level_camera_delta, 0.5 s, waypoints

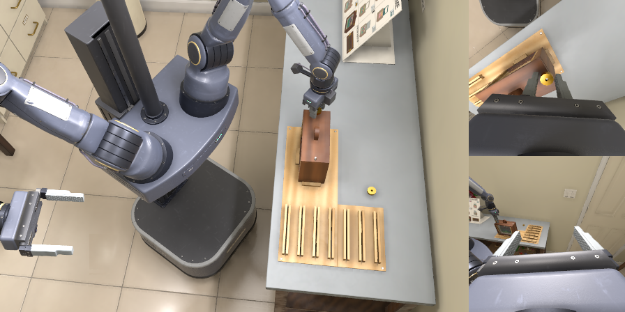R -377 856 333, 98 21 0, 4 -16 -99, 110. L 187 1206 826, 0 100 0, 66 -1 75, 34. Base. Camera 2169, -5 87 48, 100 6 0

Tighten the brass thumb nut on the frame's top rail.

R500500500 L500501500500378500500 B500500500
